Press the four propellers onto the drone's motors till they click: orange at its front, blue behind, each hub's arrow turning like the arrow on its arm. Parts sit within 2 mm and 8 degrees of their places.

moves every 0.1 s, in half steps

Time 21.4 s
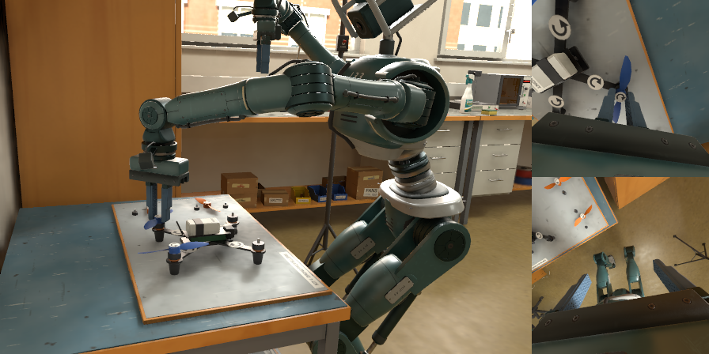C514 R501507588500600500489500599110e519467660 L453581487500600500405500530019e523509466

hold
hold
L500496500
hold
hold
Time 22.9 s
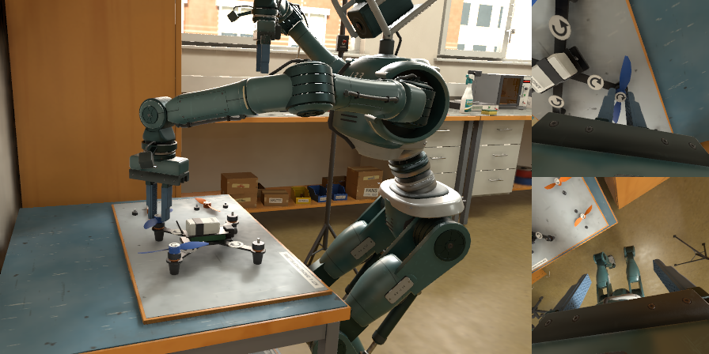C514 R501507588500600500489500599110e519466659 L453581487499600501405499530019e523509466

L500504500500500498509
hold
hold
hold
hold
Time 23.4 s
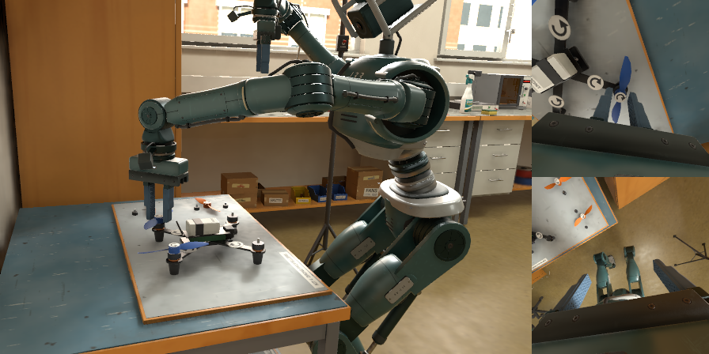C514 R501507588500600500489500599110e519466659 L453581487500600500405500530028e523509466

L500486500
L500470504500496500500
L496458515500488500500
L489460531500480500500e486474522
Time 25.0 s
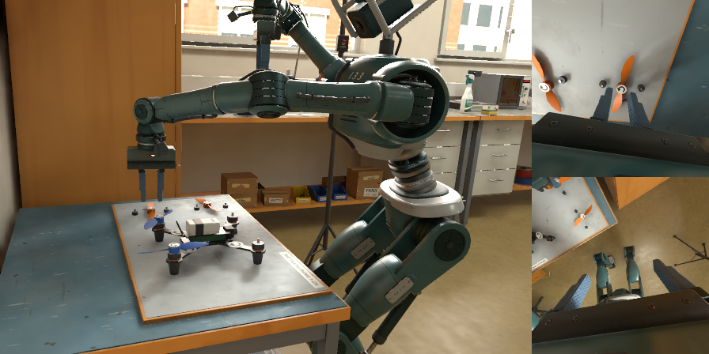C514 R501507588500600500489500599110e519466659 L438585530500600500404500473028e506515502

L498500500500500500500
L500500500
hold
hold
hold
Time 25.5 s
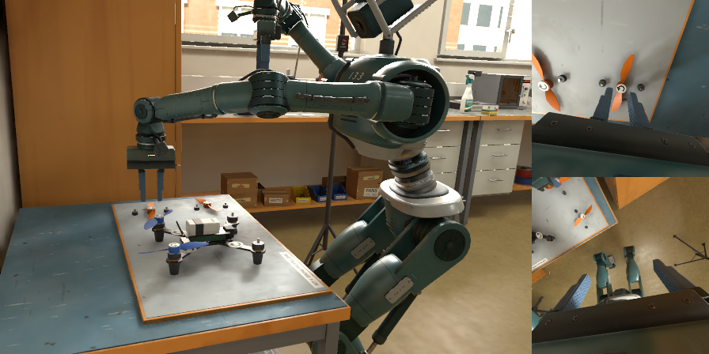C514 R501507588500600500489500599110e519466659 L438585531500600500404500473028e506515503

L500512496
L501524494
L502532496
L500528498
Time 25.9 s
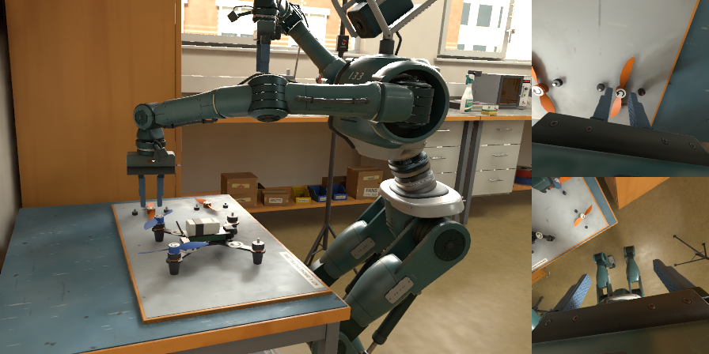C514 R501507588500600500489500599110e519466659 L438589530500600500404500473028e506518503

L500518500
hold
hold
L500500500500500500472
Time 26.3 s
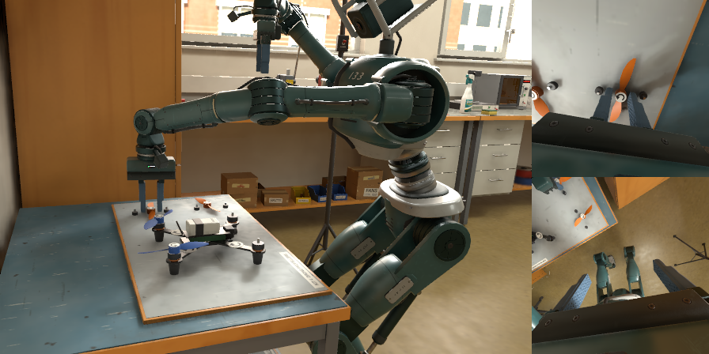C514 R501507588500600500489500599110e519466659 L438592530500600500404500473028e506519503

hold
hold
hold
hold
hold
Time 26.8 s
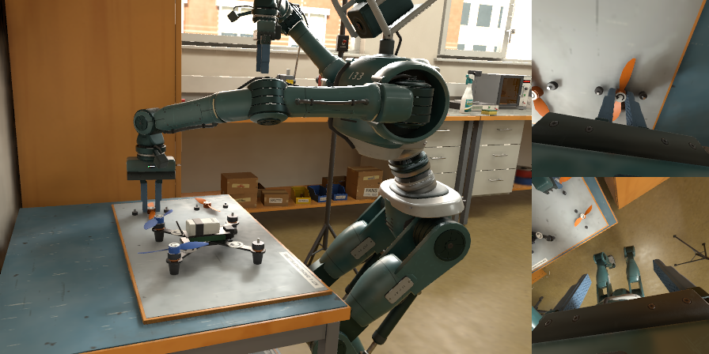C514 R501507588500600500489500599110e519466659 L438592530500600500404500473019e506519503

L500486500
L500466500
L502440498500494500500
L508422497500490500500
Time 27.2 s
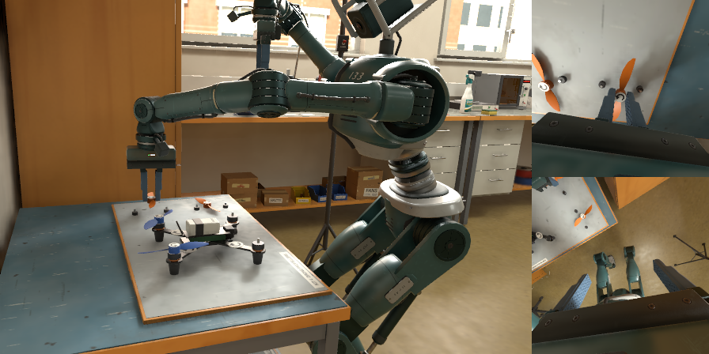C514 R501507588500600500489500599110e519466659 L439583530500600500405500470019e506515502

L521426488500486500500
L538444478500486500500e520444444
L561468465500484500500
L578486457500484498500
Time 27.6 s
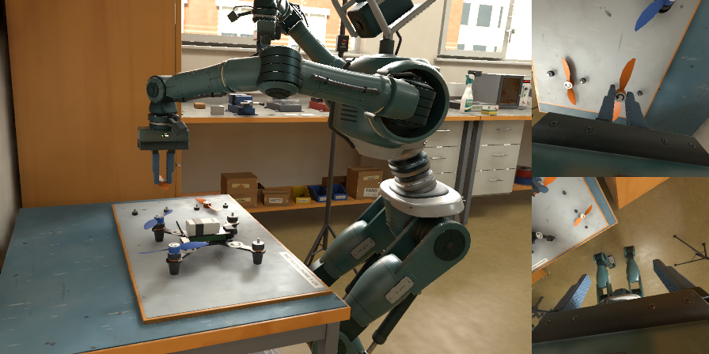C514 R501507588500600499489500599110e519466660 L446572525499600500408499461019e511503489

L589496450502486498500
L591500448502486498500
L591502448500484498500
L589502450500484498500e563478429
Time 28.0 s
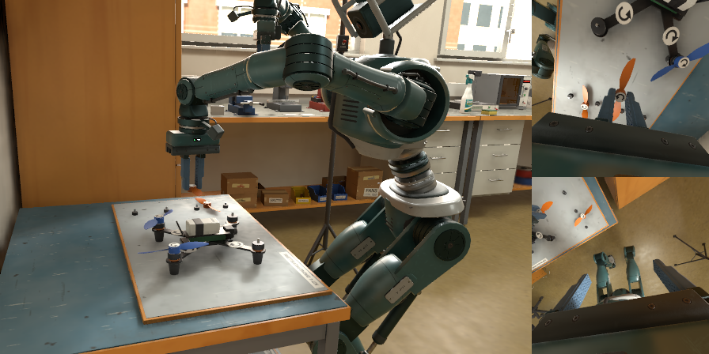C514 R501507588500600499489500599110e519466660 L468572513499600500414500450019e522498470

L591500448500484498500
L589502450500486500500
L578508455500486500500
L562516463500484498500
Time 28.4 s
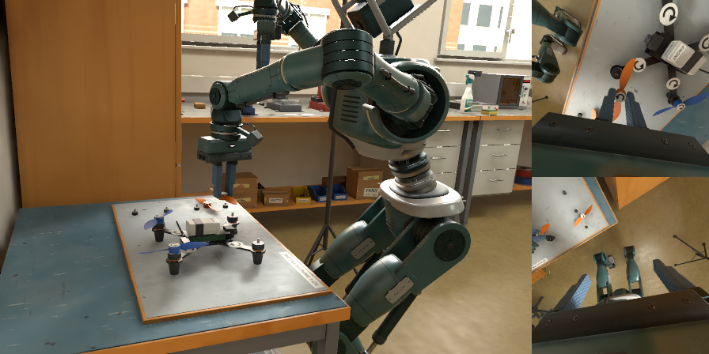C514 R501507588500600499489500599110e519466659 L484573505499600501419499442019e537496456

L540522476500486498500
L525526485498490498500
L510518495
L502508500
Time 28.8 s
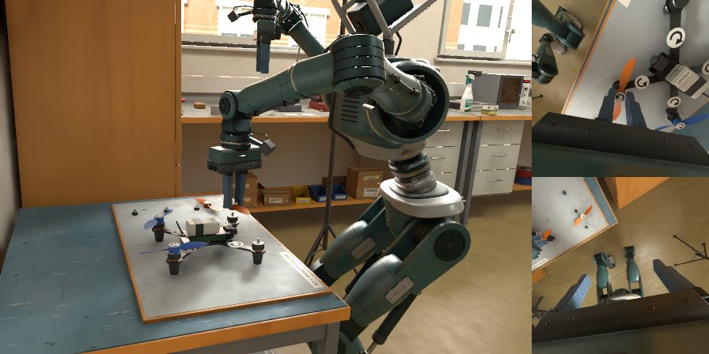C514 R501507588500600500489500599110e519466659 L490577501500600500423500436019e541498452

L500502500
hold
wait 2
L498504502
L498506504
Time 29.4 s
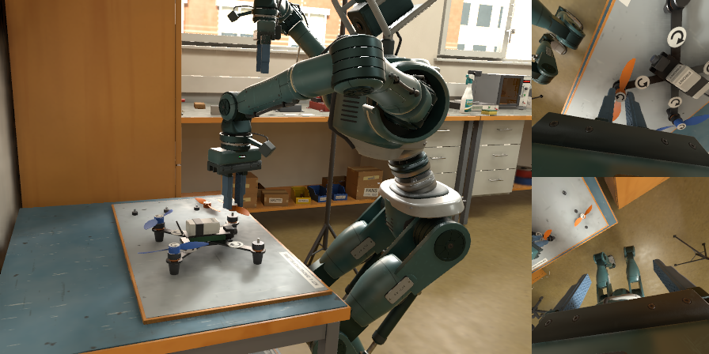C514 R501507588500600500489500599110e519466659 L490578501500600500423500436019e541498452

hold
L500502502
hold
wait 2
L500504500
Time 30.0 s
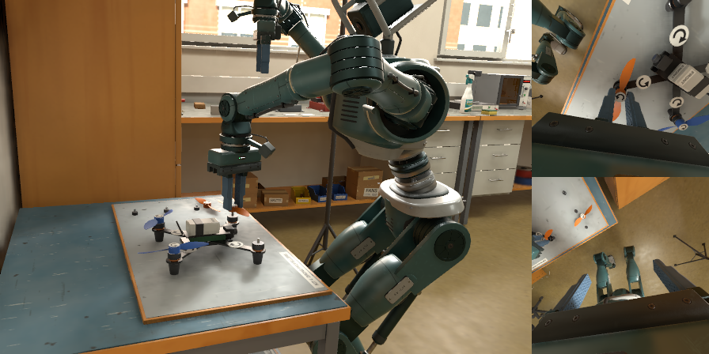C514 R501507588500600500489500599110e519466659 L490578502500600500423500436019e540498453

L500506500
L500508500
L500510500
L500516500
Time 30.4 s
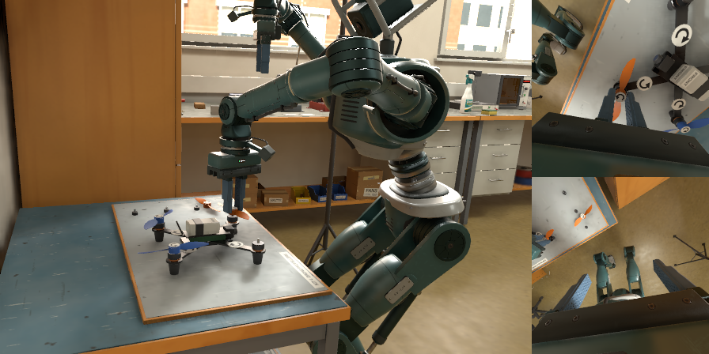C514 R501507588500600500489500599110e519466659 L490580502500600499423500436019e540499453

L500522500
L500522500502500500500
L500530500
L500532500e496524496
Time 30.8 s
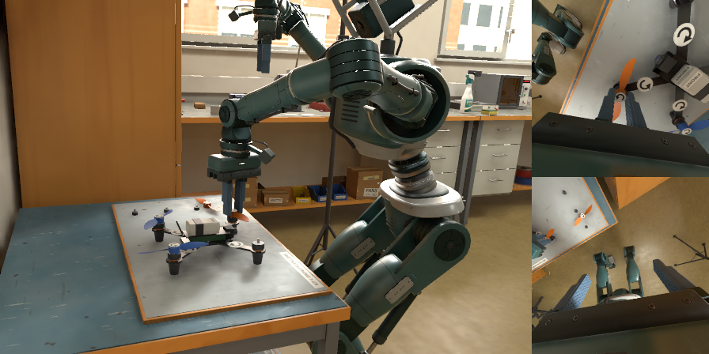C514 R502507588499600499489500599110e519466659 L490581502499600500423499436019e540500453

L500532502e496526496
L500532500e496520498
hold
L502512500
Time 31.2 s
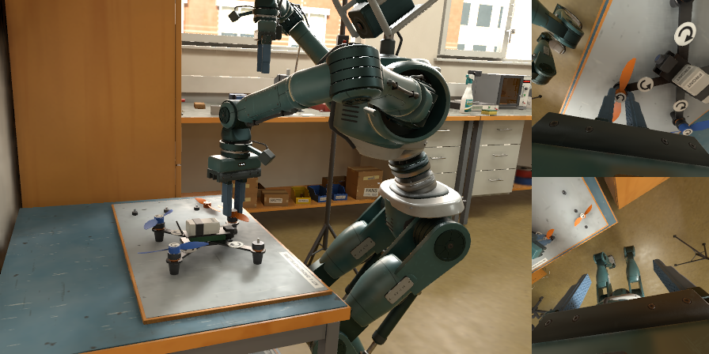C514 R502507588500600499489501599110e519466659 L490582502499600500423499436019e540502452

L502498500
L502494500
L500492502
L500494502
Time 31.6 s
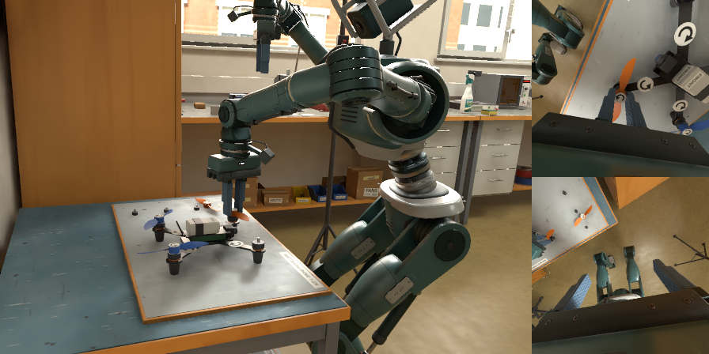C514 R501507588500600500489500599110e519467659 L490581502500600500423500436019e540502452

hold
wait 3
L500502500
L500506500498500500510
L500504500500500500509
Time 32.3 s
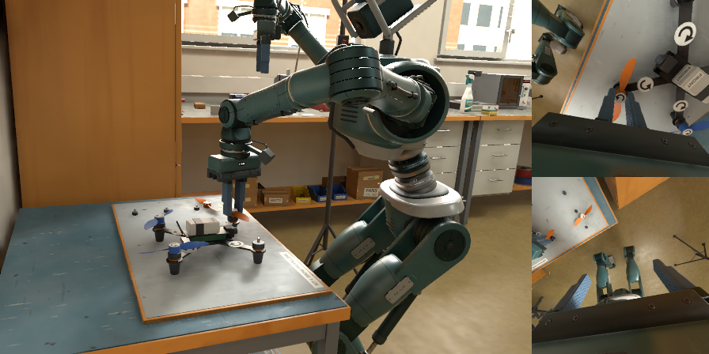C514 R501507588500600500489500599110e519466659 L490582502500600500423500436022e540502452

L500502500
hold
hold
hold
L500484500
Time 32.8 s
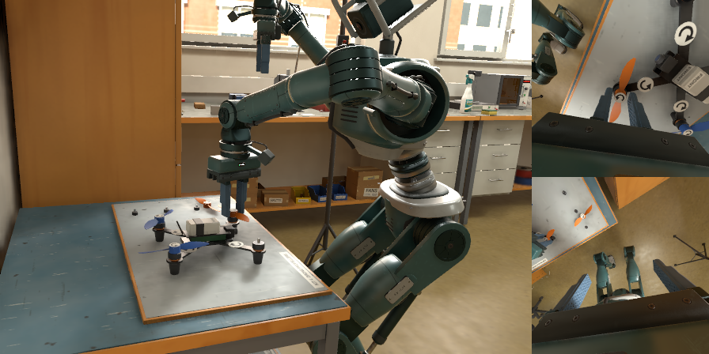C514 R501507588500600500489500599110e519466659 L490582502500600500423500436028e540502452

L498466502
L494456515498502500500
L488458534498506500500
L475472563500508500500
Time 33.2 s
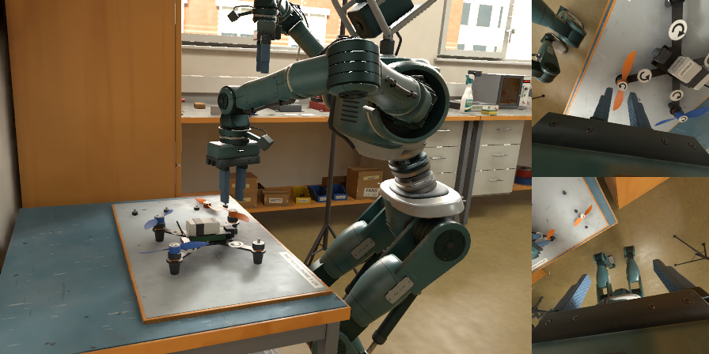C514 R501507588500600500489500599110e519466659 L489574505500600500422500438028e539499454

L463490584500506500500e434486559
L458508597500506500500e426490574
L459518601502506500500
L459528601502506500500
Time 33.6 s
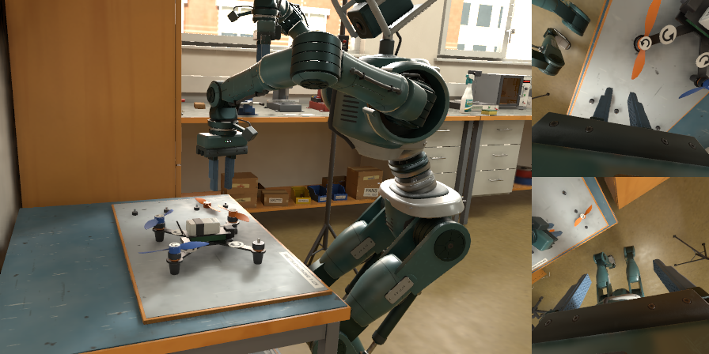C514 R501507588500600500489500599110e519466659 L480574525500600500419500441028e524497469

L460538595500508500500
L465542582500508502500
L471540567502506502500
L479530549502506502500
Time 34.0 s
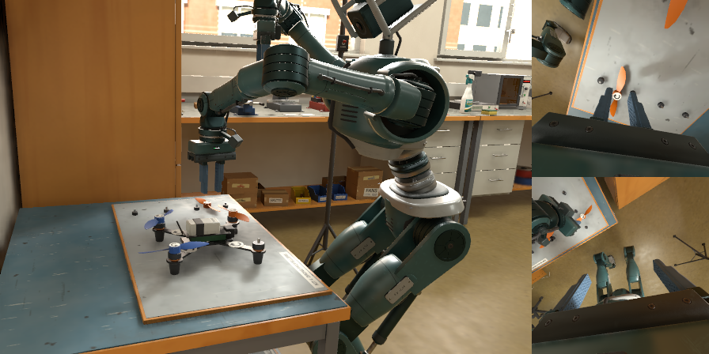C514 R501507588500600500489500599110e519466659 L473582543500600500416500446028e513503485

L485520530500506500500
L492510515
hold
hold
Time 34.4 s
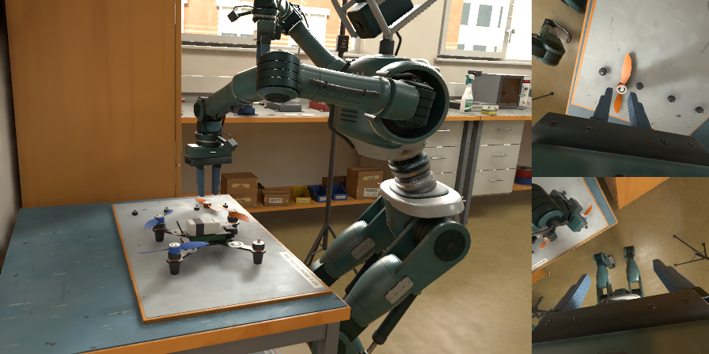C514 R501507588500600500489500599110e519466659 L471585547501600500415500448028e510505489

hold
hold
L500512498500502502500
L499524494
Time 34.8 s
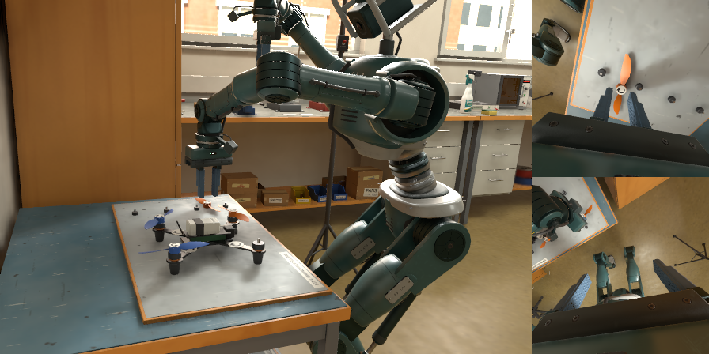C514 R501507588500600500489500599110e519466659 L471587547500600500414500449028e510506489

L500530496
L500526498
L502516500
hold
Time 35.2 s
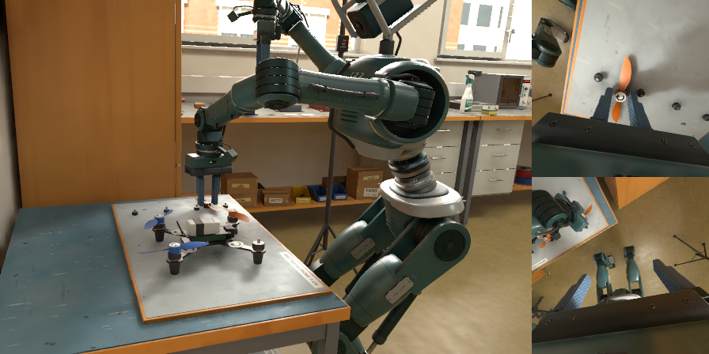C514 R501507588500600500489500599110e519466659 L471591546500600500414500449028e510508489

hold
L500500500500500500472
hold
hold
hold
